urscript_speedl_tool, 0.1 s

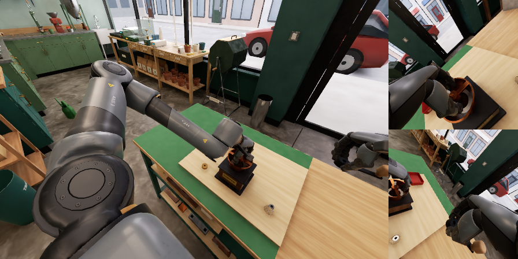R 415 332 241, 1 100 -1, 26 0 97, 17, tips 18 32 122, 25 67 124, 6 63 123, -14 43 57. L 195 486 380, 1 100 0, -78 1 -63, 40, tips 17 -18 124, 26 -74 124, 6 -75 124, -13 -40 66. Camera 1469, 0 66 75, 100 0 0

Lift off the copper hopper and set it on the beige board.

speedl(in_tool([0.000, 0.000, 0.000, 0.00, 0.00, 0.00]), a=5) # right
rq_move(249) # right
set_thumb([0.000, 0.000, 0.000]) # right
set_index([0.000, 0.000, 0.000]) # right
set_middle([0.000, 0.000, 0.000]) # right
set_ring([0.000, 0.000, 0.000]) # right
speedl(in_tool([0.000, 0.000, 0.000, 0.00, 0.00, 0.00]), a=5) # left
rq_move(181) # left
set_thumb([0.000, -0.058, -0.005]) # left
set_index([-0.006, 0.050, 0.000]) # left
set_middle([0.000, 0.055, 0.000]) # left
set_ring([0.000, 0.000, 0.000]) # left
